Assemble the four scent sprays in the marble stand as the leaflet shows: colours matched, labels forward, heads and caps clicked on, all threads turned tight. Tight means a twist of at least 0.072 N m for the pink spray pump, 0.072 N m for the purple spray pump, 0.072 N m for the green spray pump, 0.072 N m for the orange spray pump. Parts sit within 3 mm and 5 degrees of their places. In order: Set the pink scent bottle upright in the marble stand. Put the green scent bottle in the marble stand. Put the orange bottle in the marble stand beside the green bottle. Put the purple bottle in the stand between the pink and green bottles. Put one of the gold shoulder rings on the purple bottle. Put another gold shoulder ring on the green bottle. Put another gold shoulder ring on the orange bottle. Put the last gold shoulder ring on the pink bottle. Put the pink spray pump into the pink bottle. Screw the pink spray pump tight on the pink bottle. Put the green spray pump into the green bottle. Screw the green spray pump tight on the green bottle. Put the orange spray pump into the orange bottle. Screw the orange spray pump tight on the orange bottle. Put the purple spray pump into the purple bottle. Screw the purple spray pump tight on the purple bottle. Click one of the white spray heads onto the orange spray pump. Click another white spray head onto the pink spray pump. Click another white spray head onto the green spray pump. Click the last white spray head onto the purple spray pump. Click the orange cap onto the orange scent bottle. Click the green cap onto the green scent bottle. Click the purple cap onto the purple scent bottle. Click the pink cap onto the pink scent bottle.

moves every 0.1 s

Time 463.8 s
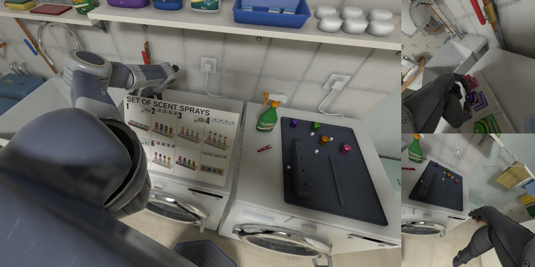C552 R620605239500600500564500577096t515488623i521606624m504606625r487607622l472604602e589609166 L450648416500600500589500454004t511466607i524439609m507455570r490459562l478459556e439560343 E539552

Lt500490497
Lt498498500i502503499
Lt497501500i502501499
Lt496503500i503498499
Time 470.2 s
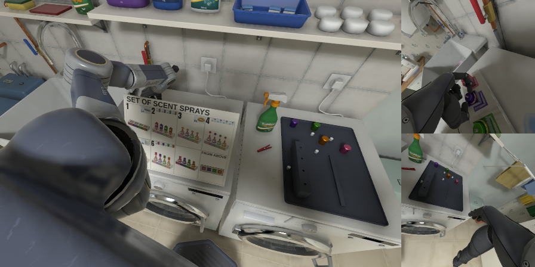C552 R620605239500600500564500577096t515488623i521606624m504606625r487607622l472604602e589609166 L450648416500600500589500454006t505467606i529439608m507455570r490459562l478459556e439559343 E539552

Lt508503500i492495500
Lt512503500i489496500
Lt511502500i492499500
Lt506498499i496503499
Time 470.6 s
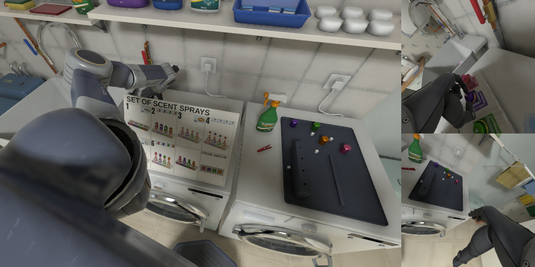C552 R620605239500600500564500577096t515488623i521606624m504606625r487607622l472604602e589609166 L450648416500600500589500454011t518470606i518435608m507455570r490459562l478459556e439559343 E539552

Lt502494498i500508498
Lt500491497i501511497
Lt498492498
hold
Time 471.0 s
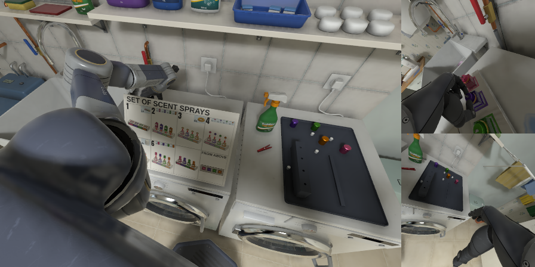C552 R620605239500600500564500577096t515488623i521606624m504606625r487607622l472604602e589609166 L450648416500600500589500454007t517468606i518438608m507455570r490459562l478459556e439559343 E539552

Li502509496
Lt498492497
Li503509496
Lt497491497
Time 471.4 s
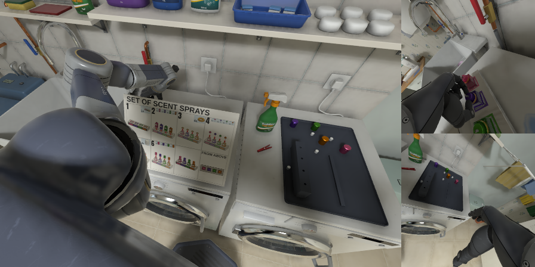C552 R620605239500600500564500577096t515488623i521606624m504606625r487607622l472604602e589609166 L450648416500600500589500454006t516467607i519438609m507455570r490459562l478459556e439559343 E539552

Li503510496
Lt497491496
Li502510495
Lt497500500i502502499
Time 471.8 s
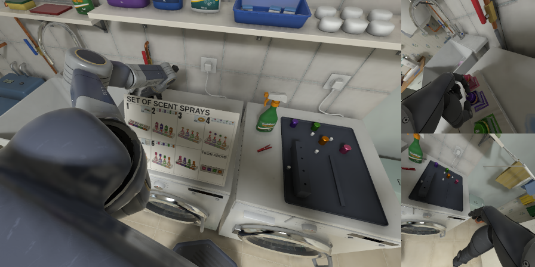C552 R620605239500600500564500577096t515488623i521606624m504606625r487607622l472604602e589609167 L450648416500600500589500454005t512466607i524439609m507455570r490459562l478459556e439559343 E539552

Lt497502500i503499499
Lt497503500i502497499
Lt500503500i500496500
Lt505502500i496497500
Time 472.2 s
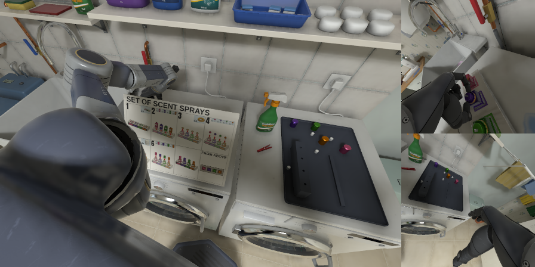C552 R620605239500600500564500577096t515488623i521606624m504606625r487607622l472604602e589609166 L450649416500600500589500454009t509469607i525436608m507455570r490459562l478459556e439559343 E539552

Lt508502500i492498500
L499499499t509501500i493499500
Lt505499499i496502499
Lt502495498i499506498
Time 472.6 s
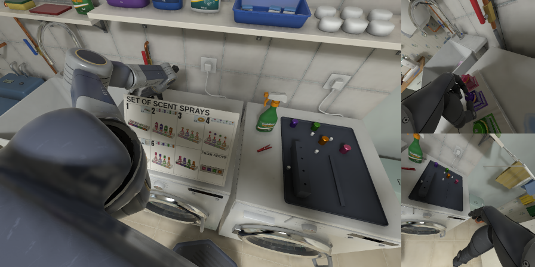C552 R620605239500600500564500577096t515488623i521606624m504606625r487607622l472604602e589609166 L450648416500600500589500454010t519470606i518436608m507455570r490459562l478459556e439559343 E539552

Lt500492497i501510497
Lt499491497i502510497
Lt499492498
Lt499492498
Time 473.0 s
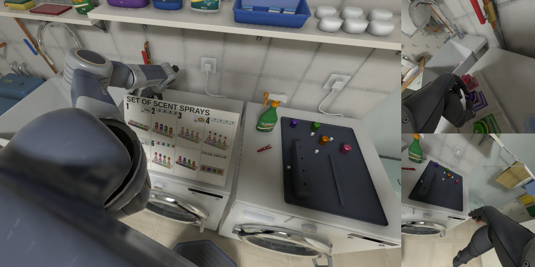C552 R620605239500600500564500577096t515488623i521606624m504606625r487607622l472604602e589609166 L450648416500600500589500454006t518467607i518438608m507455570r490459562l478459556e439559343 E539552

hold
Lt498493497
Li502509496
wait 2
Lt499492497
Lt499501500i501501500
Lt498502500i501499500
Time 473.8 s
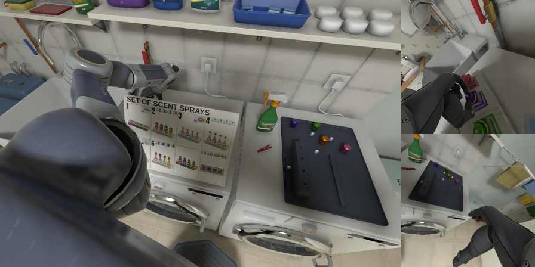C552 R620605239500600500564500577096t515488623i521606624m504606625r487607622l472604602e589609167 L450648416500600500589500454006t516467607i520438609m507455570r490459562l478459556e439559343 E539552

Lt498503499i501497499
Lt499502499
Lt501502500i499498500
Lt503501500i497499500
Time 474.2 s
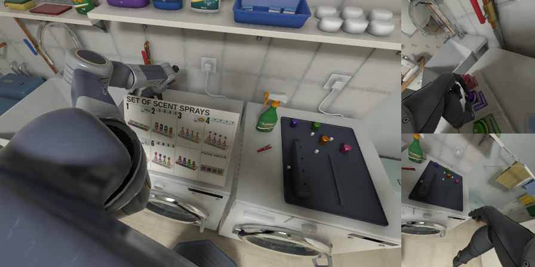C552 R620605239500600500564500577096t515488623i521606624m504606625r487607622l472604602e589609166 L450649416500600500589500454011t514471606i520435608m507455570r490459562l478459556e439559343 E539552

Lt504500500
Li498501500
Lt502496499i500504499
Lt500493499i501509498
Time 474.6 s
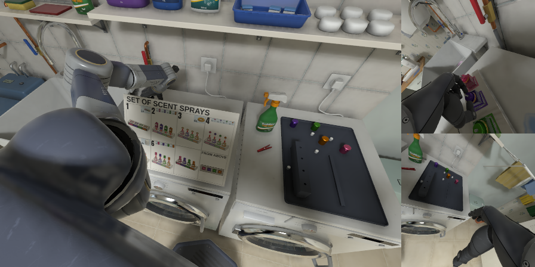C552 R620605239500600500564500577096t515488623i521606624m504606625r487607622l472604602e589609166 L450649416500600500589500454010t518470606i518436608m507455570r490459562l478459556e439559343 E539552

Lt501490498i502511497
Lt499492498
hold
Lt499493497
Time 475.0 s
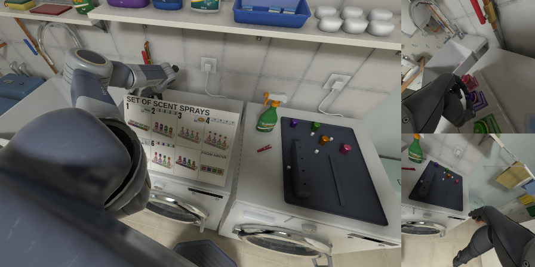C552 R620605239500600500564500577096t515488623i521606624m504606625r487607622l472604602e589609167 L450648416500600500589500454006t518467606i518438609m507455570r490459562l478459556e439559343 E539552

Lt499493497
hold
Lt499493497
hold
Lt499493497
hold
Lt500501500i501500499
Lt500503500i501497499
Lt500503500i500496499
hold
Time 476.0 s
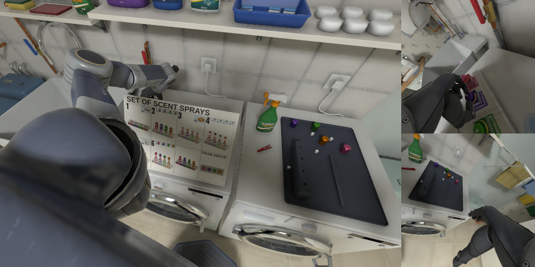C552 R620605239500600500564500577096t515488623i521606624m504606625r487607622l472604602e589609166 L450649416500600500589500454010t517470606i519435608m507455570r490459562l478459556e439559343 E539552

Lt501501500i499499500
Lt502501500i499500500
hold
Lt501498500i500503500
Lt500494499i501507499
Lt500491497i502511497
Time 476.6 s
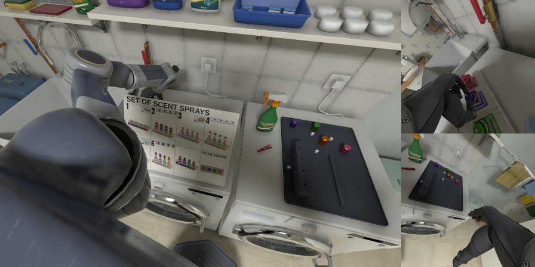C552 R620605239500600500564500577096t515488623i521606624m504606625r487607622l472604602e589609166 L450649416500600500589500454008t519469606i518437608m507455570r490459562l478459556e439559343 E539552

Lt498492497i501510497
Li501509497
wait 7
Lt501493497i501508496
Lt501497499i501503498
Lt501501499i500498499
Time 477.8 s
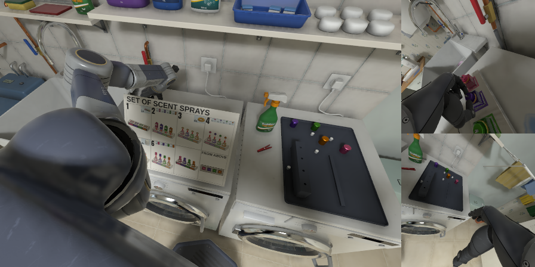C552 R620605239500600500564500577096t515488623i521606624m504606625r487607622l472604602e589609166 L450648416500600500589500454007t518468606i518438608m507455570r490459562l478459556e439559343 E539552

Lt501503500i500496500
Lt500503500i500497500
hold
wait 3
Lt499501500i499499499m500502503r500500502l500500501
